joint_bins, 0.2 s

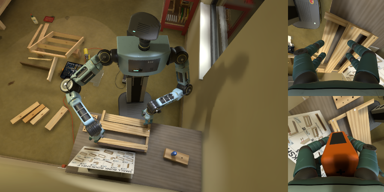R joints 59 57 -59 96 -107 98 71, 489 -321 305, -3 -5 -100, -79 62 -1, 35, tips 19 -21 128, 19 30 130, -19 -2 121, -19 -12 127. L joints 26 22 -58 112 33 -94 -110, 375 20 188, 11 -16 -98, 99 12 10, 55, tips 19 35 131, 19 -36 131, -19 -36 131, -19 35 131. Torso joints 891. Base. Camera 718 -133 1441, -39 12 -91, 11 99 8

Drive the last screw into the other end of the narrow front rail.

128 128 128 127 128 128 127 44 128 128 128 128 128 128 128 128 128 128 128 128 128 127 128 127 128 128 128 124 128 128 128 128 128 128 128 128 128 128 128 128 128 126 142 141
